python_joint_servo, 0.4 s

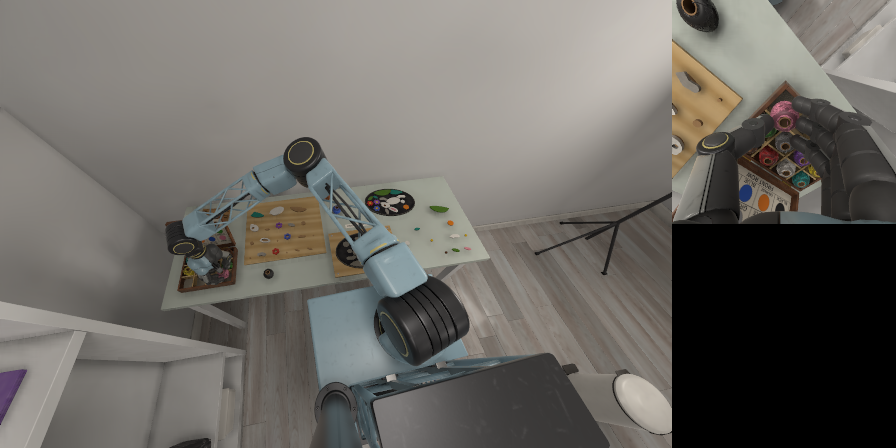R joints -15 85 71 94 -86 70 -23, 445 595 93, 0 0 -100, -64 77 0, 29, tips 0 -26 176, 30 18 177, 0 27 179, -30 20 177. Torso joints 711. Base. Head -12 57. Camera 9 190 989, 53 -11 -84, -20 -98 0
arm.servo_j([-0.258, 1.481, 1.233, 1.636, -1.494, 1.229, -0.400])
arm.gripper.move(0.029)
arm.move_thumb(0.000, -0.026, 0.176)
arm.move_index(0.030, 0.018, 0.177)
arm.move_middle(0.000, 0.027, 0.179)
arm.move_ring(-0.030, 0.020, 0.177)
torso.move(0.711)
base.move(0.000, 0.000, 0.000)
head.move(-0.204, 0.998)

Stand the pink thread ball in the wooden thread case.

arm.servo_j([-0.261, 1.487, 1.224, 1.635, -1.504, 1.214, -0.397])
arm.gripper.move(0.014)
arm.move_thumb(0.000, -0.020, 0.174)
arm.move_index(0.030, 0.019, 0.178)
arm.move_middle(0.000, 0.019, 0.177)
arm.move_ring(-0.030, 0.021, 0.177)
